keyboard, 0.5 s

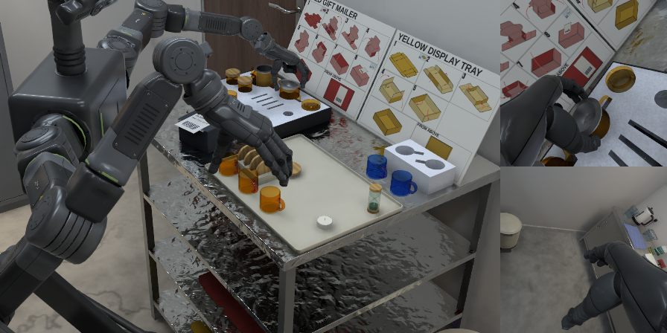R 0 621 977, 0 100 0, 99 0 -13, 96, tips 15 -12 123, 21 106 124, 4 106 125, -13 107 122, -28 104 102. L 126 958 2001, 12 99 -5, -99 11 -11, 65, tips 15 -7 124, 24 -87 125, 6 -88 125, -10 -41 61, -22 -39 55. Base. Camera 1036, 0 53 85, 100 0 0

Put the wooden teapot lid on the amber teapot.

L> d1 r19 z15 thumb 0 6 0 index 0 -7 0 middle 0 -7 0 ring 0 0 3 little 1 0 3
